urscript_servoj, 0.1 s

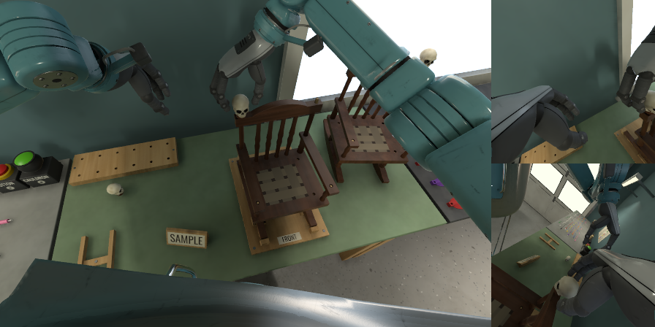R joints 76 -1 -54 58 86 -89 -53, 484 63 1121, -3 -2 -100, -28 96 -1, 47, tips 15 16 125, 24 78 126, 6 77 125. L joints 61 60 -52 134 48 -87 91, 445 216 1141, 12 -32 -94, -93 -36 0, 34, tips 15 -23 124, 24 -71 126, 7 -71 125. Torso joints 416. Base. Camera 106 8 1459, 55 6 -84, 12 -99 0
servoj([1.3312, -0.0190, -0.9483, 1.0053, 1.5055, -1.5582, -0.9302]) # right
rq_move(131) # right
set_thumb([0.015, 0.016, 0.125]) # right
set_index([0.024, 0.078, 0.126]) # right
set_middle([0.006, 0.077, 0.125]) # right
servoj([1.0661, 1.0534, -0.9151, 2.3470, 0.8393, -1.5211, 1.5932]) # left
rq_move(166) # left
set_thumb([0.015, -0.023, 0.124]) # left
set_index([0.024, -0.071, 0.126]) # left
set_middle([0.007, -0.071, 0.125]) # left
set_torso([0.416])
set_base([0.000, 0.000, 0.0000])

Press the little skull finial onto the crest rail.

servoj([1.3379, -0.0201, -0.9449, 1.0051, 1.5079, -1.5638, -0.9262]) # right
rq_move(130) # right
set_thumb([0.015, 0.015, 0.125]) # right
set_thumb([0.015, -0.022, 0.124]) # left
set_base([0.000, 0.000, 0.0001])
